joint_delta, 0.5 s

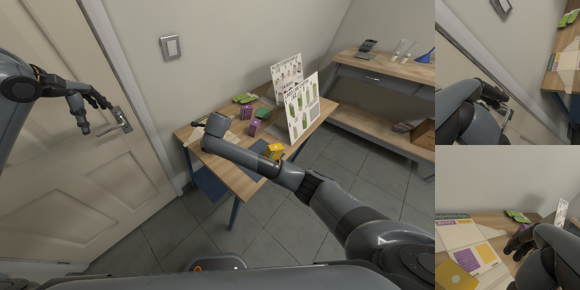R joints 43 24 -53 95 2 -88 83, 642 -34 155, 20 3 -98, 92 -35 18, 68, tips 16 4 124, 27 89 125, 6 90 124, -16 89 121. L joints 18 63 14 130 63 -101 34, 498 345 369, 0 0 -100, -100 0 0, 96, tips 17 13 122, 29 -106 123, 6 -107 125, -18 -107 121. Torso joints 687. Base. Camera 129 -3 639, 66 -3 -75, -4 -100 0

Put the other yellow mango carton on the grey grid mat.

R592359442299486447566501t500500500i500499500m500500500r500499500 L499499499501499501501500 B500500500
